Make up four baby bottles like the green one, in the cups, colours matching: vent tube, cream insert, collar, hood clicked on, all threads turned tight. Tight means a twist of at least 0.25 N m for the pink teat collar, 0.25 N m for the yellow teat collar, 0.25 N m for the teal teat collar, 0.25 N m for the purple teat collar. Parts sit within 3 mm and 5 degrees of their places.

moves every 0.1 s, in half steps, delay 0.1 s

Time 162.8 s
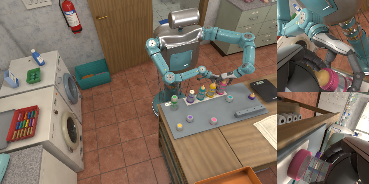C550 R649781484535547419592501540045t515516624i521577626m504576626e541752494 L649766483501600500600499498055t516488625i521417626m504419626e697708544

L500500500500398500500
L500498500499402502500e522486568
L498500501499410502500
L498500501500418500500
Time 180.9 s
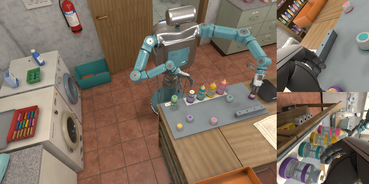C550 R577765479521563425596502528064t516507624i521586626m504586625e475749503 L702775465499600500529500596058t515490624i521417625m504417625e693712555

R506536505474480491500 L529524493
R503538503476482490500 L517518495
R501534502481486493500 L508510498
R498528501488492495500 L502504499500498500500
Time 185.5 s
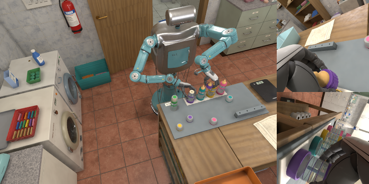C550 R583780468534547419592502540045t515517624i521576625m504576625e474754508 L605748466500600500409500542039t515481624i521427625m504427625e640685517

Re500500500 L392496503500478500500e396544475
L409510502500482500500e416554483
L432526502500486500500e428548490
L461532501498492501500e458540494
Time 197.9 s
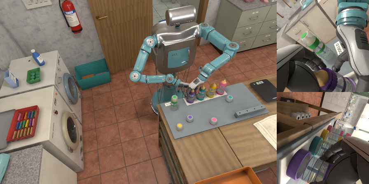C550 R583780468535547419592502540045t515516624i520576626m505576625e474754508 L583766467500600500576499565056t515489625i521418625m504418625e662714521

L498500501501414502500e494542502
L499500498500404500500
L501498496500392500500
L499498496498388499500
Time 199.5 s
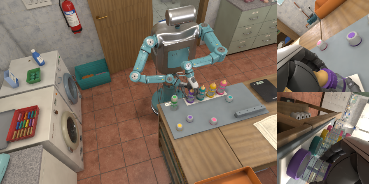C550 R583780468534547419592502540045t515516624i520576626m505576625e474754508 L583766466500600499461501592039t515481624i521427625m504427625e642716514

L501500502502612501500e592492529
L501500502500612500500
L501502504500612500500e565490529
L502502501501602502500e544482520
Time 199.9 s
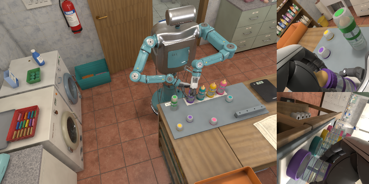C550 R583780468534547419592502540045t515516624i520576626m505576625e474754508 L583767467501600500549499587039t516481624i521427625m504427625e659714520

L502500499501590502500
L502500499501584502500
L502500499501584502500
L501500498501584502500
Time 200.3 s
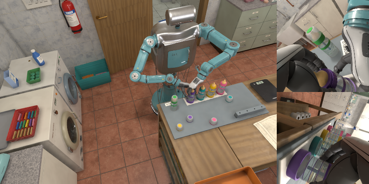C550 R583780468534547419592502540045t515516624i520576626m505576625e475754508 L583767467500600500591500542039t516481624i521427625m504427625e661715521

L501500498500590500500e451542481
L500502500500602500500
L501502502500606500500t500489498i500507499m500504499
L500502500499602498500t499500500i500501500m500501500
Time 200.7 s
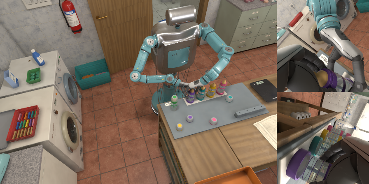C550 R583780468534547419592502540045t515516624i520576626m505576625e475754508 L584767467499600501596501471040t516481624i521427625m504427625e647721516

L499500498498588499500t500501500i500499500m500499500
L500500500498552499500t500501500i500498500m500498500e426476484
L502500499499510498500t500501500i500498500m500497500
L503500497499462498500t499502500i500497500m500497500
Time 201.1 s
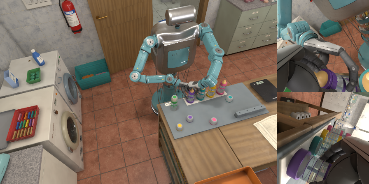C550 R583780468534547419592502540045t515516624i520576626m505576625e474754508 L584767467499600501583501444044t516484624i521425625m503425626e632717512

L501502498499424498500t499506500i500494500m500493500
L500500500499404498500t499505500e617508530
L499498502500396500500t499503500i500496500
L499500502498400501500m501499500
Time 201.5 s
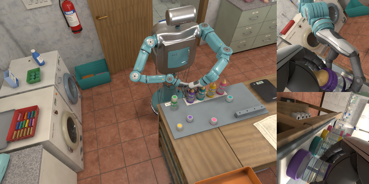C550 R583780468534547419592502540045t515516624i520576626m505576625e474754508 L584767467501600501599499514055t515488624i521419625m503418626e653719518

L498500501498410501500
L498500501499418502500
L498498501501418502500e520488511
L498498501501416502500e504522505
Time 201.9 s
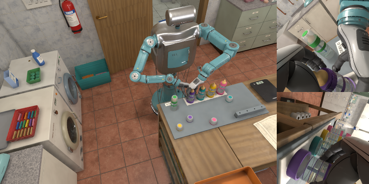C550 R583780468534547419592502540045t515516624i520576626m505576625e474754508 L583767467501600501573499569055t515489624i521419625m504418626e662715522

L498500499501410502500e487536498
L499502496498400501500
L499498496498392501500
L499498496500388500500e426504470
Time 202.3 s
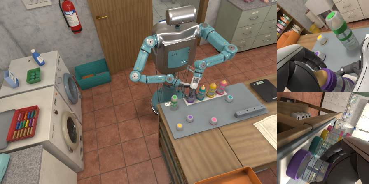C550 R583780468534547419592502540045t515516624i520576626m505576625e474754508 L583767466499600500517500599055t515489624i521418625m504418626e656720519

Rt500522495i501487498m499493498 L499500498499386498500t500495500i500504500m500504500e409494467
L501500498499386498500t500494500i500505500m500505500e402494471
L500498500499400498500i500505500m500505500e410484479
L500500500501442498500t500496500i500505500m500506500
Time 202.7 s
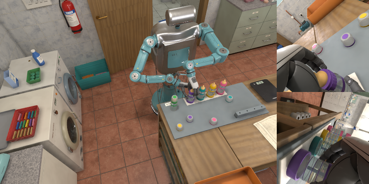C550 R583780468534547419592502540045t514517624i522576626m504577625e474754508 L583767466499600499441500581046t515484624i521423625m504423626e637719513

Lt500496500i500505500m500505500
Lt500496500i500505500m500506500
L500500500500500500500t500501500i500505500m500500499
Lt500494499i500504499m500503499
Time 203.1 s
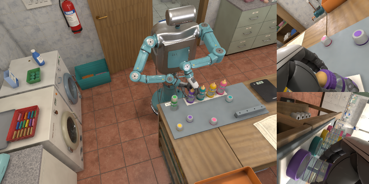C550 R583780468535547419592502540045t514517624i522576626m504577625e474754508 L583767466500600500434500575042t515484625i521428626m504425626e634718513

Rt503529493i499481496m501489498 L500500500500514500500t501482497i499510498m500506498
Rt505544484i499471491m501484495 L500502500500554500500t503466490i499519494m500512497e550488506
Rt506547481i499469490m501483494 L501500502500590500500t505453480i499530489m500517494
Rt506548480i498467489m500481494 L502500501500606500500
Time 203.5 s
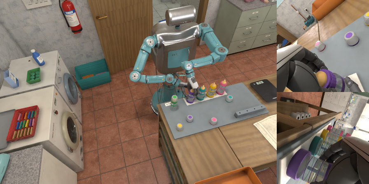C550 R583780468535547419592502540043t514518624i522576626m505576625e474754508 L583767466500600500474500597037t516479624i522428625m504426625e644717514

Rt506548480 L501500502500610500500t504454480i499531488m501519493e590490529
L501500502501610502500
L502500501501606502500
L502502501501598502500e539484518
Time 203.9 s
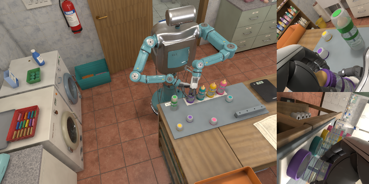C550 R583780468534547419592503540043t514518624i519576625m503576625e475754508 L583767467500600501550499586036t516479624i527430625m505426625e660715520

L502500499501588502500
L501500498501584502500
L501500498499584502500
L502500499498588501500
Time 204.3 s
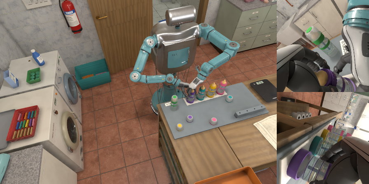C550 R583780467533547418592503539043t515518624i519577626m503576625e475754508 L583767467500600501591500542034t522478624i527431625m503428625e661715521

L502500499500598500500
L502502499501600502500
R501500502501496498500 L501500502499568502500t492458481m502518494
Rt503546480i502465488m501480493
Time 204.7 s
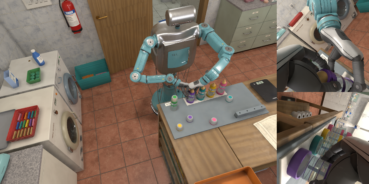C550 R583780467533547418592502539043t516518624i518577626m503576626e475754508 L583767467499600501599501489025t526473623i526437623m503428625e650720517

Lt491461482i494521492m503520493
hold
L499502496499504498500t490462482m503521492
Rt503549480i498468490m501483494 L500502494498518499500t493461480i497521491m500526490
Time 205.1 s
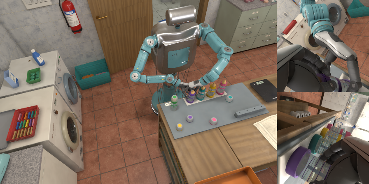C550 R583779466534546418592501539043t516516624i522575625m503574625e475754507 L584767468499600502599501486015t521468622i522446621m505429625e650720517

L500502492498530499500t495462481i498515494m500527490
L500502492498522499500
Rt505549480i500467489 L501502489498508499500t501472484i500516492m500517494
Lt500476486i496520489m498515495
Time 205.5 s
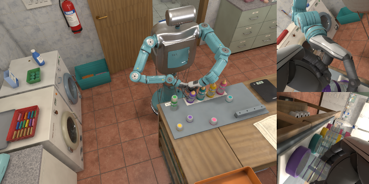C550 R584779466535546419592501540043t514517624i518575625m503575626e475754507 L583767468499600502596502471000t519449617i524446623m505443622e645720515

Lt501478487i495523488
L506502492m500513495
L508502500t502488494i498518492m501508497
L509500510t500505503i500505498m501499500
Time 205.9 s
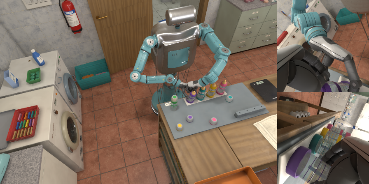C550 R584780466535547419592501540043t513517624i518575625m503575626e475754507 L583767469499600501595501470000t516448617i522445624m504445623e645720515

L509498516t499524507i500490501m500489502
L510498518t499520507i498494502m500495502
L505498511t499523506i500491502m499491502
L501500504t498522502i499489500m500490500
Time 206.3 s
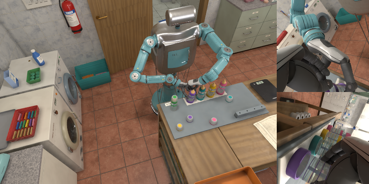C550 R583780468535547419591502540043t514517624i518575625m503575625e474754507 L584766472500600501596500471020t516471625i522436626m504435626e650721517

Lt499525500i499485500m500485500
Lt499520499i499483500m500483500
Lt500511499i500486500m500486500
Lt500503500
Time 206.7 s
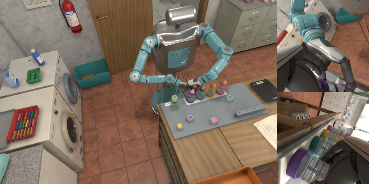C550 R583780468535547419591502540043t515517624i518575625m503575625e474754507 L584766472500600501596500471061t515493624i521417626m504417625e650721517

hold
hold
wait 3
R500500500t502527494i501483496m501491498 L500500494
Rt499500500i500499500m500499500 L498500488
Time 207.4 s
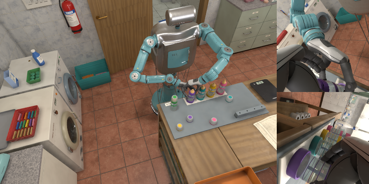C550 R583780468535547419591502540043t515517624i518575625m503575625e474754508 L584766472500600501596500471062t515492624i521415625m504415625e649721517

Rt500499500i500501500m500501500 L497500484
Rt500499500i499502500m500502500 L499500482
Rt500500499i500502500m500502500 L499500482
R500498500t500499500i500502500m500503500 L498500486500492500500
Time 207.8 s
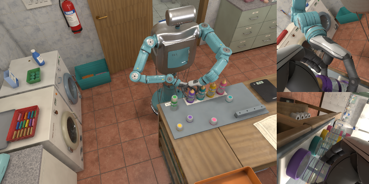C550 R583780468535547419591502540049t514513624i518578625m503577625e474754508 L584766468500600501596500471062t515492624i521415625m504415625e646720515

Rt501493500i501509500m500508500 L500500492499454498500
Rt501492500i502511500m501510500 L499500496499414498500e577492527
Rt501495500i502508500m501506500 L500500500498402501500
Rt500499500i502502500 L499500502499408502500
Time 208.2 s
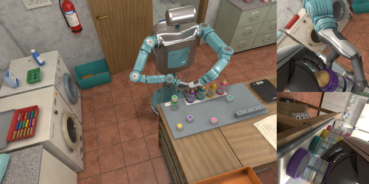C550 R583780468535547419591502540064t515507624i519587626m503585626e474754508 L584766467501600501599499513062t515492624i521415625m504415625e657718520

Rt500501500i501497500 L496500501499414502500
Ri501497500 L498500501501416502500
Rt500501500 L500500500501416502500
L500500500500410500500
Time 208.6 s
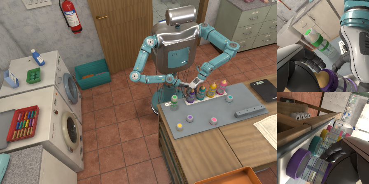C550 R583780468535547419591502540063t515507624i521585625m504586625e474754508 L583766467500600500572500569062t515492624i521415625m504415625e662714522

L498498499500402500500
L497498497500396500500
L499498496498390501500
L499500496498386501500
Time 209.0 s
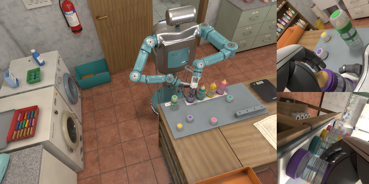C550 R583780468535547419591502540063t515508624i521585625m504586625e474754508 L583766467500600500497500600062t515492624i521415625m504415625e652714517

L501500498500386500500e402508473
L500500500499412498500
L500500500499456498500
hold
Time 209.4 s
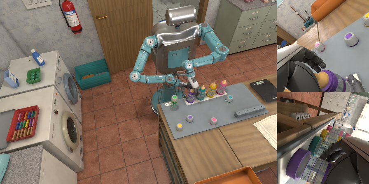C550 R583780468535547419591502540063t515508624i521585625m504586625e474754508 L583766466500600499442501581062t515492624i521415625m504415625e637716513

hold
L500500500
R498502501t500505500i500498500m500499500 Lt500498500
Rt501519499i500489499m500494499 L501500502t501486499i499508499m500504499
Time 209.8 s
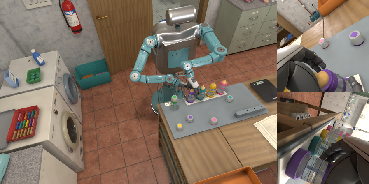C550 R583780468535547419591502540063t515508624i521585625m504586625e474754508 L583766466500600499440501580062t515492624i521415625m504415625e637716513

R499502502t500505500i500496500m500495500 Lt500497500i500502500m500502500
Rt500504500i500495500m500495500 L502500501t500495500i500505500m500505500
R501502502t500496500i500501500m500495500 Lt500497500i500505500m500504500
Rt500498500m500495500 Lt500496500i500505500m500505500
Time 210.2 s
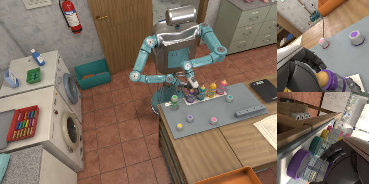C550 R583780468535547419591502540049t515515624i521579625m504579625e474754508 L583766467500600499440501580049t515484624i521421625m504419625e637716513

Ri500501500m500495500 Lt500497500i500505500m500505500
Rt500509499i500494499m500498499 Lt500501500i500504500m500504500
Rt502528494i499482497m500492497 Li500505500m500504500
Rt504543486i499472493m501486496 Li500499500m500504500
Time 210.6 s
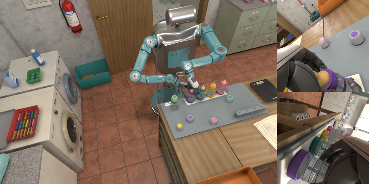C550 R583780468535547419591502540045t515517624i521577625m504577625e474754508 L583766467500600499440501580044t515484624i521426625m504425625e637716513

Rt505546482i499470491m501484495 Lm500504500
Rt505547482i499469491m501482495 Lm500504500
Lt501486498i500510498m500503499
Rt505546481i500469491m500482495 Lt502468492i499522495m500509497
Rt505547481 Lt504453482i499530490m500515495
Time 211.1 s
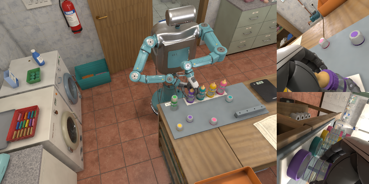C550 R583780468535547419591502541043t515518624i520576625m504576625e474754508 L583766467500600499441501580039t515482624i521428625m504427625e637716513

Lt505454481i499529489m500516494
L500500500t505456482i499529490m501517494
Lt503463487i498525492m501515495
Lt503465488i498524493
R500500500 Lt503460485i498527491m501516495
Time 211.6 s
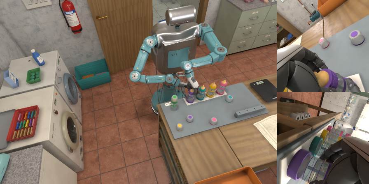C550 R583780468535547419591502540043t515518624i522576625m504576625e474754508 L583766467500600499440500580038t515480624i522428625m504427625e637716513

Lt503466489i499523493m501514496
L500500500500518500500
L500502500500552500500
L501500502500558500500t502462486i498526492m501515495
L501500502500532500500t499457483i499529490m501515494
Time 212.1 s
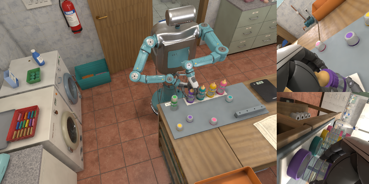C550 R583780468534547419592502540043t516518624i522576625m504576625e474754508 L584766467500600499464500593037t523481624i521428625m504430625e644716514

L498502501500510500500t496454480i499532488m501515494
Lt494454480
L498500501
L500500500500510500500t493455480
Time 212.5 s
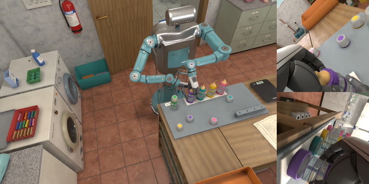C550 R583780468534547419592502540043t516518624i521576625m504576625e474754508 L583766467500600499467501594036t523480624i517428625m503430625e645716515

L500500500500522500500
L500500500500524500500e523492506
Lt491455480i504533488
hold
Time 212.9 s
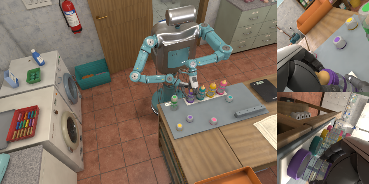C550 R583780468534547418592502539043t516518624i521577625m504576625e474755508 L583766467500600499478501598035t524479624i517428625m502430625e648715515

Lt489455480i499532488
Li488522492m503518493
Rt501524494i499483496m500490497 Lt495476493i494511497m502510497
R498500499t503499500i499500500m500499500 Lt506501500i509502499m500503499
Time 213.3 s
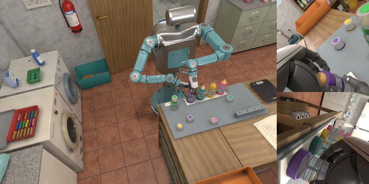C550 R584780468534547418592502539044t513519624i522578626m504578626e475755508 L583766467499600499479501598034t515478624i523433625m503426626e647714515

R496498499t503498500i500501500 L504502501t507502500i509501499m499502499
Rt503498500i500501500m500500499 L504500501502502499500t504502500i506499500m499501499
Rt502499500i500501500m500501500 Lt501502500i503497501m499500500
Rt501498500i500502500m500502500 Lt500502500i502495501m500499500
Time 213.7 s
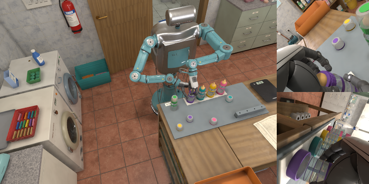C550 R583780468535547419591502540049t516516624i521580626m504580626e474754508 L583766467500600500480500598037t522481624i533433624m502425625e648714515

Rt500491500i500508500m500507500 Lt496507500i496489501m501492500
Rt499491500i500511499m500509499 Lt494511500i494486501m502488500
Ri500507499m500506499 Lt495508500i492489500m502491500
Rt499498500i500501500m500500499 Lt497503500i493494500m501498500
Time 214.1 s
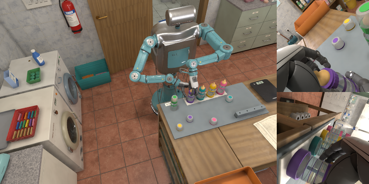C550 R583780468535547419591502540066t516508624i521590625m504588625e474754508 L583766467500600500480500598058t517490624i528419626m504415625e648714515

R497496509i500496500m500498500 L500492500i494498500
R490486524 L500478500t499499500
R484474538 L504464501
R480464546 L513456502
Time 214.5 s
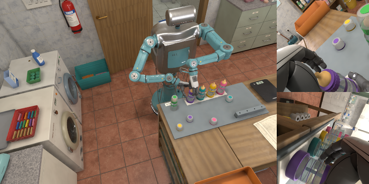C550 R582778471535547419591502541064t515507624i521586625m504586625e472754509 L583763467500600500480500598059t516490624i522417625m504416625e649712515

R484448538 L531454507
R492428521 L552450512
R498424507505504503500 L563450515e560468526
R498438499512510505500 L565454514
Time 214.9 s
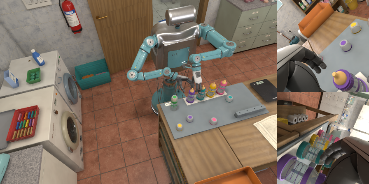C550 R579763478534548419592502539063t515507624i521586625m504586625e470749506 L593751469500600500480500598058t516490624i522417626m504416625e658707519

R495450491521516508500 L554466513
R494458487528520508500 L540482509
R491464484530522510500 L525496505
R489472484531522507500
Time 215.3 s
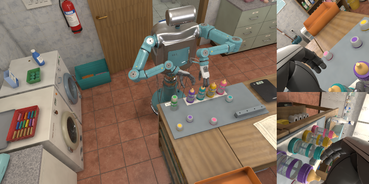C550 R577755476519564426596502527063t515507624i521586625m504586625e477743498 L602746471500600500480500598058t516490624i522417626m504416625e666705524

R489476483531522507500
R488480481533522505500 L500500500
R489482483532522503500
R489484484532524503500
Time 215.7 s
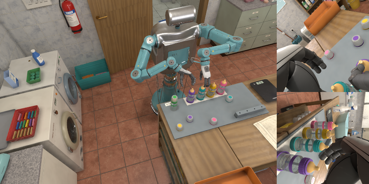C550 R574751473507579439599501513063t515507624i521586625m504586625e481738494 L603747472500600500480500598058t516490624i522417626m504416625e666705524

R489484483532524503500
R489484483532522501500
R489484483533522499500
R488482481532522497500
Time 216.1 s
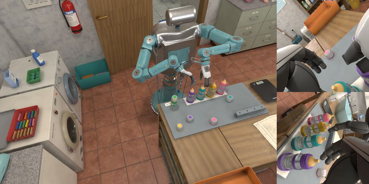C550 R571748470497592460600502497063t515507624i521586625m504586625e485734491 L603746471500600500480500598058t516490624i522417626m504416625e666705524

R485482477532522495500
R482482476532522495500
R478486475529522493500
R476494474527520494500
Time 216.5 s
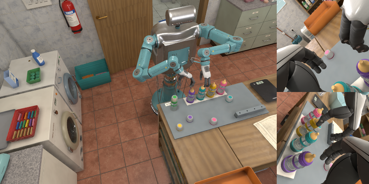C550 R567744466496599487598501478063t515507624i521586625m504586625e485732490 L603746471500600500480500598058t516490624i522417626m504416625e666705524

R479504477521518494500
R487514483515514495500
R494516493510508497500
R498510499
